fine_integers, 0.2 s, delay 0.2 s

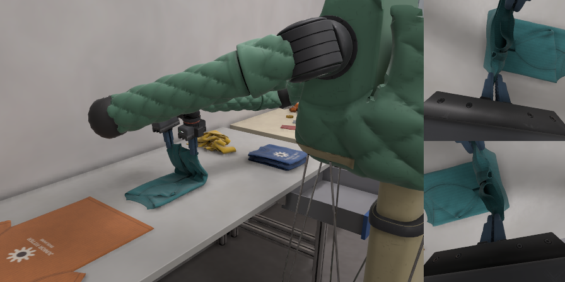R 651 26 953, 7 -14 -99, 0 -99 14, 2. L 782 27 953, -7 -14 -99, 0 99 -14, 6. Base. Camera -354 1113 1473, 61 -73 -31, -77 -64 0
65078,2647,95314,29988,97,1013,225,78192,2703,95297,-14,-30679,2224,616,0,0,0

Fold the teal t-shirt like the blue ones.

65005,2399,95278,30044,79,983,305,78175,2492,95238,-21,-30664,2193,450,-1,22,10
